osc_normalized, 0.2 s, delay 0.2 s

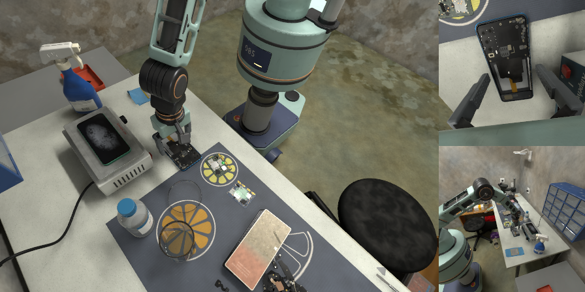R 631 134 25, 0 0 -100, 100 1 0, 80. Camera 805 465 579, -40 -37 -84, -74 66 7

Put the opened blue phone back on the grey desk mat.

[0.000, 0.003, -0.025, 0.000, 0.000, 0.000, -1.00]
